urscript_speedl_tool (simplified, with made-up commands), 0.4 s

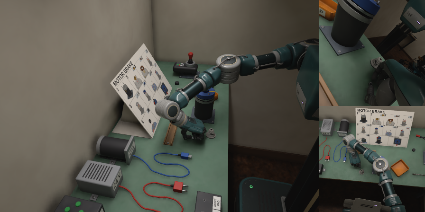R 120 679 677, 6 100 2, 99 -6 16, 8, tips 17 30 107, 18 63 108, 6 43 74, -10 40 66, -22 39 60. Base. Camera 682, -2 59 80, 100 4 0

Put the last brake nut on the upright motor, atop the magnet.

speedl(in_tool([0.000, -0.002, 0.010, 0.00, 0.00, 0.00]), a=5)
rq_move(254)
set_thumb([0.000, 0.013, 0.000])
set_index([0.003, -0.013, 0.000])
set_middle([0.000, 0.000, 0.000])
set_ring([0.000, 0.000, 0.000])
set_little([0.000, 0.000, 0.000])
set_base([0.000, 0.000, 0.000])
